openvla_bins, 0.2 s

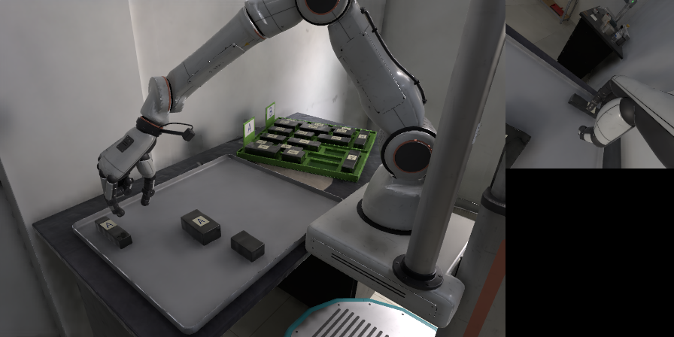R -305 92 895, -6 83 56, -74 34 -58, 26, tips 21 33 176, 21 100 178, 9 62 105, -14 57 94, -30 56 85. Camera 573, 0 -89 -46

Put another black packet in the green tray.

101 138 117 130 116 126 48 128 128 128 128 128 128 128 128 128 128 128 128 128 128 128
